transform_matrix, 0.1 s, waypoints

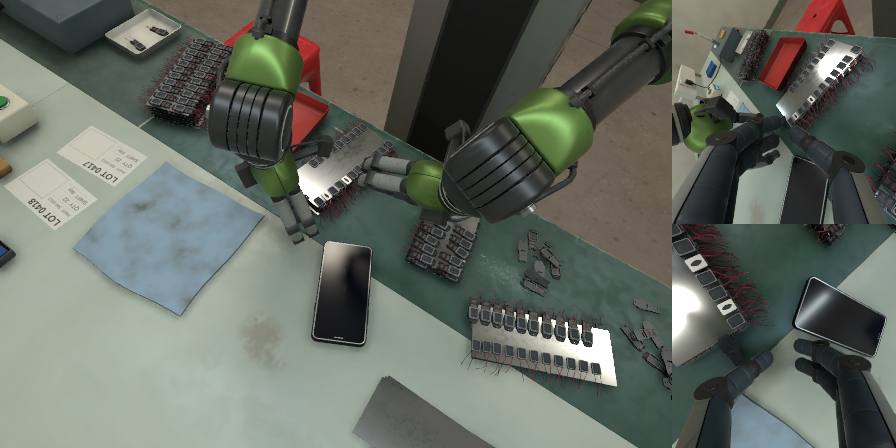R 328 -64 38, -4 38 -92, 57 77 30, 22, tips 0 -20 146, 12 19 147, -12 19 146. L 255 8 121, -11 -79 -60, -47 57 -67, 7, tips 0 13 146, 12 -11 146, -12 -12 146. Camera 637 151 621, -49 -25 -84, -56 82 9
right matrix: -0.819 0.572 -0.037 0.328 0.517 0.765 0.383 -0.064 0.247 0.295 -0.923 0.038; gripper: 0.022; thumb: 0.000 -0.020 0.146; index: 0.012 0.019 0.147; middle: -0.012 0.019 0.146
left matrix: -0.874 -0.473 -0.110 0.255 -0.211 0.574 -0.791 0.008 0.437 -0.668 -0.602 0.121; gripper: 0.007; thumb: 0.000 0.013 0.146; index: 0.012 -0.011 0.146; middle: -0.012 -0.012 0.146

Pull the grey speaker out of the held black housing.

right matrix: -0.913 0.308 -0.268 0.315 0.211 0.917 0.338 -0.073 0.350 0.252 -0.902 0.034; middle: -0.012 0.019 0.147
left matrix: -0.875 -0.472 -0.110 0.255 -0.211 0.574 -0.791 0.007 0.436 -0.669 -0.602 0.121; thumb: 0.000 0.013 0.145; index: 0.012 -0.012 0.146; middle: -0.012 -0.011 0.146
